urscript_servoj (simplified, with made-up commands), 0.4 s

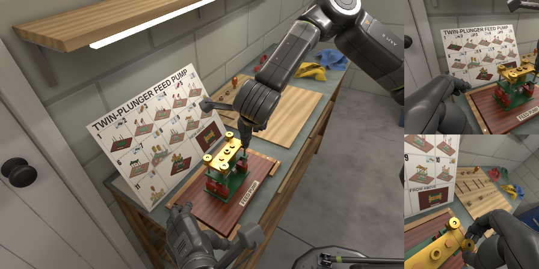R joints 134 13 -119 95 107 -103 153, 478 -121 164, 1 0 -100, 9 -100 0, 17, tips 14 30 124, 24 63 125, 6 62 125, -10 43 56, -22 41 51. L joints 82 60 -67 105 105 -45 20, 519 140 152, -13 -60 -79, -89 43 -18, 96, tips 15 12 123, 21 -106 124, 4 -106 125, -13 -107 122, -28 -104 102. Torso joints 193. Base. Camera 426 362 610, 26 -71 -65, -96 -28 -8
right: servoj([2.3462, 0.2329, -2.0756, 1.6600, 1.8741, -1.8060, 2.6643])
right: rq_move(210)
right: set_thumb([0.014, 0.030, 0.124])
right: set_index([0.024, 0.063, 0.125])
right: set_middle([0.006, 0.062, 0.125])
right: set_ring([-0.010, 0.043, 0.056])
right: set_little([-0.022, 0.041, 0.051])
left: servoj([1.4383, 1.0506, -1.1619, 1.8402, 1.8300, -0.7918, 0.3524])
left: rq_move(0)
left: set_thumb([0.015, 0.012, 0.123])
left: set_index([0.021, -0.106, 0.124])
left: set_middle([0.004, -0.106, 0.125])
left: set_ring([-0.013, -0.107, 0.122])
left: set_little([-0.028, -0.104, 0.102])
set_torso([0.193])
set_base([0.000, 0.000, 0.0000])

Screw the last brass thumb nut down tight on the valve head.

right: servoj([2.3184, 0.1848, -2.1063, 1.5236, 2.0165, -1.8765, 2.8326])
right: rq_move(248)
right: set_thumb([0.017, 0.037, 0.122])
right: set_index([0.023, 0.061, 0.124])
right: set_middle([0.006, 0.060, 0.124])
right: set_ring([-0.010, 0.043, 0.057])
right: set_little([-0.021, 0.041, 0.051])
left: servoj([1.4377, 1.0497, -1.1631, 1.8409, 1.8280, -0.7903, 0.3539])
set_base([0.000, 0.000, 0.0002])
